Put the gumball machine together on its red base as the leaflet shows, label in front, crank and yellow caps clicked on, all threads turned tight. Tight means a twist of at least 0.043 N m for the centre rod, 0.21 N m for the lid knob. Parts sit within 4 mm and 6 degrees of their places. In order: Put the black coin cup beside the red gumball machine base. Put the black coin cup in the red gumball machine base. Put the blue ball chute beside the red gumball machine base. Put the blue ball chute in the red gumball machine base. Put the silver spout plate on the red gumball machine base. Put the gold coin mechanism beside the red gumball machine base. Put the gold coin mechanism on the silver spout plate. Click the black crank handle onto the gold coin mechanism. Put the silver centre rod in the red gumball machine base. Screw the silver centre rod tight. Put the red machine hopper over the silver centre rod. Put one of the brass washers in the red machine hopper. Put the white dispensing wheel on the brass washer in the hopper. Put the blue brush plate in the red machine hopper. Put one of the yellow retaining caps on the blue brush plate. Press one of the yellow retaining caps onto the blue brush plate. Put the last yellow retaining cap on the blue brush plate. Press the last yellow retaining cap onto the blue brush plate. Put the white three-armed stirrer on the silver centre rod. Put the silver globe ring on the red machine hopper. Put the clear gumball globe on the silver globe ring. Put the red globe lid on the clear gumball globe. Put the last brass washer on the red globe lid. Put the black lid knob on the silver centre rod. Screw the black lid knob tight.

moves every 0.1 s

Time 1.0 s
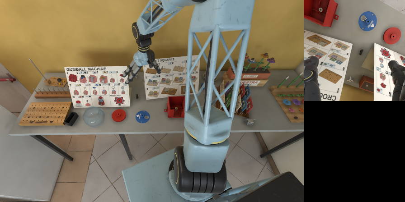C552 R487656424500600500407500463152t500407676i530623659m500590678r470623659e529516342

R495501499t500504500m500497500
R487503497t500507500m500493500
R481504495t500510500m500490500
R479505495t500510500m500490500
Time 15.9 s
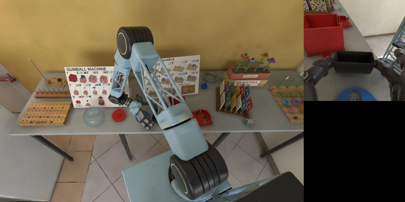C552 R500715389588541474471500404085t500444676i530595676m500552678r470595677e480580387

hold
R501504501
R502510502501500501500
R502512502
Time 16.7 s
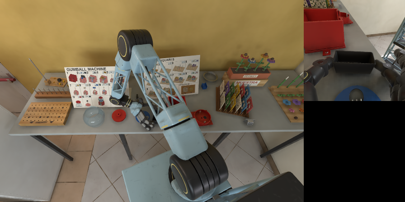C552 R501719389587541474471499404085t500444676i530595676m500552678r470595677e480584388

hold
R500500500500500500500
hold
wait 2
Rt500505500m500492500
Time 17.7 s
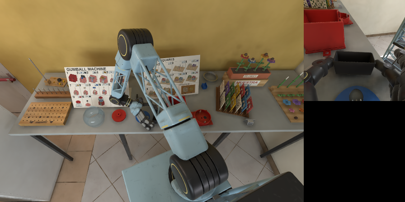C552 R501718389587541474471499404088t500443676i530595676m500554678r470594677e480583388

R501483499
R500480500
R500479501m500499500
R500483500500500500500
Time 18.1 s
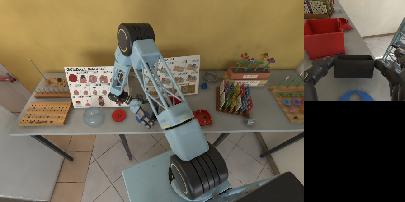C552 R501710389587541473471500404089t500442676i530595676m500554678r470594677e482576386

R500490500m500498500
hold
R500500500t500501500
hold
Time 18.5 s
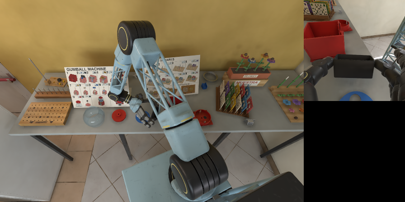C552 R501708389587541473471500404088t500442676i530595676m500554678r470594677e482574385

Rm500498500
hold
R501501500
R503505499
R505509498m500497500
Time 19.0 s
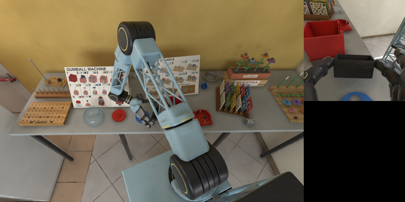C552 R501710389587541473471500404088t500442676i530595676m500554678r470594677e482575385

R506511498
R506511498
R506511497t500502501
R504510498
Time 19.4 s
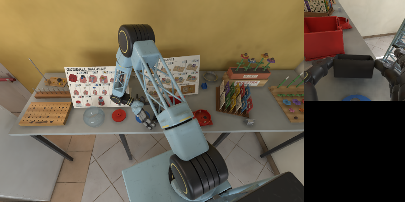C552 R504714388587541473471500404088t500442676i530595676m500553678r470594677e482578386

R501510499
R498509500t500502500
R494508501
R491506503
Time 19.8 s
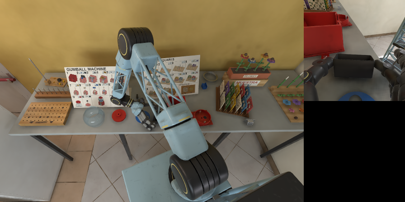C552 R502718388587541473471500404087t500443677i530595676m500553678r470594677e480582387

R491505503
R494504502t500502499
R497502501
R499501500
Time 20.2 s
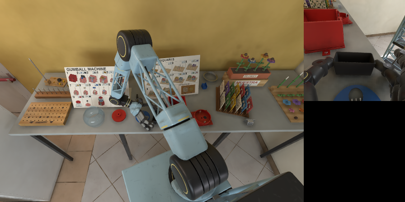C552 R500719389587541473471500404087t500443676i530595676m500553678r470594677e479584388

hold
hold
Rt500500501m500499499
Rt500495501i500502499m500504499r500502499
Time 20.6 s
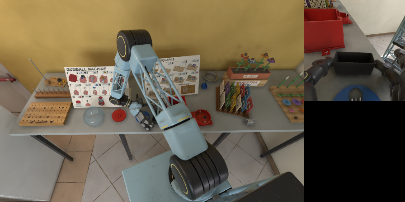C552 R500719389587541473471499404088t500442676i530595676m500554678r470594677e479584388

Rt500482502i500515492m500512500r500515492
Rt500477500i500517491m500519500r500516491
Rt500483499i500516490m500515500r500527482
Ri500516489m500507500r500518487
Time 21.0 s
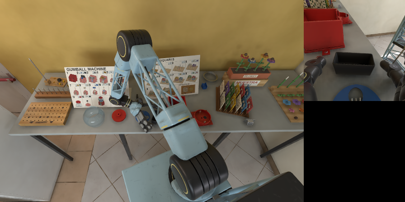C552 R500719389587541473471500404125t500422677i530612667m500571678r470617664e479584388

Rt500498499i500513490r500512490
Rr500504496
Rt500502499i500503497
Ri500504496r500502499
Rt500502500
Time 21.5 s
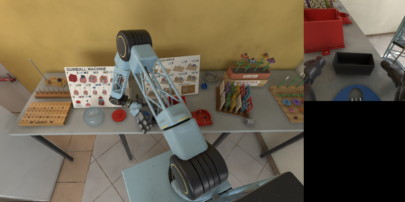C552 R500719389587541473471500404126t500423676i530621660m500571678r470624657e479584387

R500498500t500502500
R500488500t500503500
R500476500t500503500
R500463500
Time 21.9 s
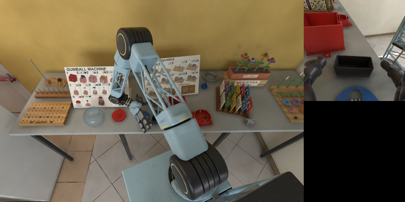C552 R500715389587541473471500404123t500425676i530621660m500571678r470625657e480580386

R500456500
R500452500
R501452500e514463485
R501457500e513468486
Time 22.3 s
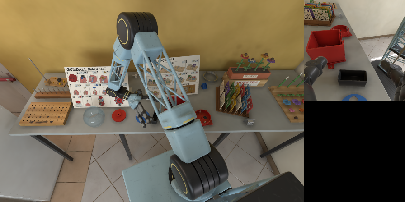C552 R500696389587542474471500404122t500426676i530621660m500571678r470625657e485564380

R501463500e510474487
R499477500e505484492
R499491500
hold
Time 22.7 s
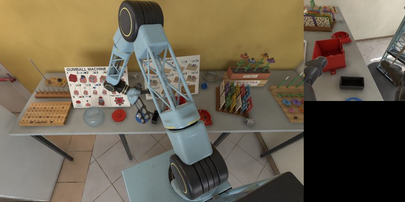C552 R500686389587542473471500404122t500426676i530621660m500571678r470625657e488556376

hold
hold
B500500498
B500500493
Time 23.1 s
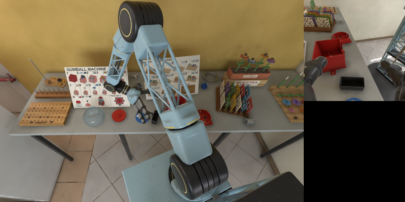C552 R500686389587541473471500404122t500426676i530621660m500571678r470625657e487556377

B500500488
B500500482
B500500477
R501500500 B500500471
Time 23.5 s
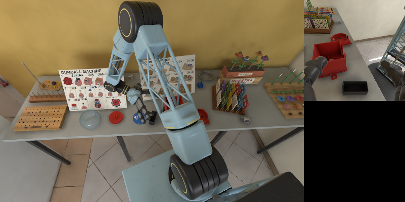C552 R500686389587541473471500404122t500426676i530621660m500571678r470625657e487556377

B500500467
B500500462
B500500457
B500500452
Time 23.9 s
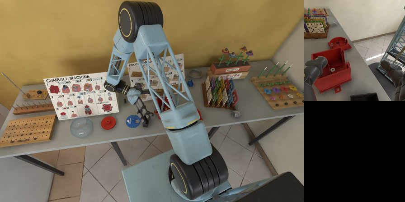C552 R500686389587541473471500404122t500426676i530621660m500571678r470625657e488556377

R501500501 B500500447
B500500443
B500500439
B500500436
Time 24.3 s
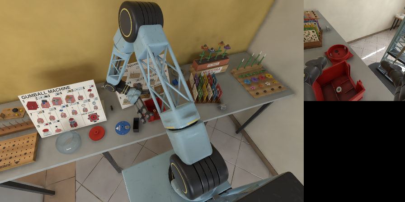C552 R500686389587541473471500404122t500426676i530621660m500571678r470625657e488556377

B500500432
B500500429
R501499500 B500500426
B500500423
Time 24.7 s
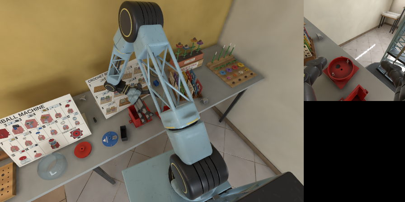C552 R500686389587541473471500404122t500426676i530621660m500571678r470625657e488556377

B500500420
B500500418
B500500417
B500500416
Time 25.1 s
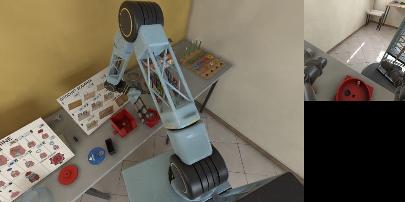C552 R501686389587541473471500404122t500426676i530621660m500571678r470625657e488556377

B500500415
B500500414
B500500413
B500500413
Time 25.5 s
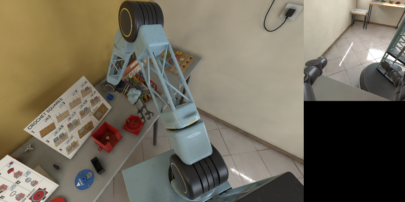C552 R500686389587541473471500404122t500426676i530621660m500571678r470625657e488556377

B500500414
B500500415
B500500415
B500500417
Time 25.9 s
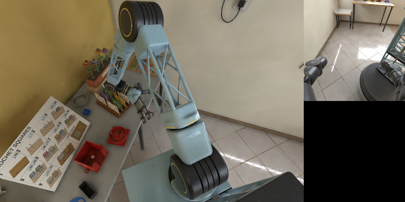C552 R500686389587541473471500404122t500426676i530621660m500571678r470625657e488556377

B500500419
B500500421
B500500422
B500500425
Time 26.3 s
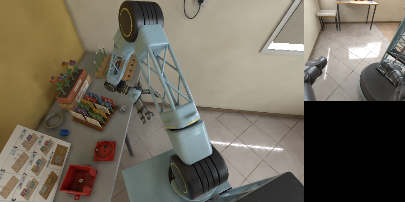C552 R500686389587541473471500404122t500426676i530621660m500571678r470625657e488556377

B500500429
B500500432
B500500435
B500500439
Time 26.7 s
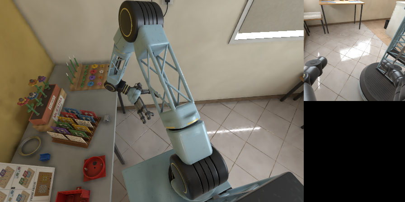C552 R500686389587541473471500404122t500426676i530621660m500571678r470625657e488556377

B500500443
B500500448
B500500452
B500500457
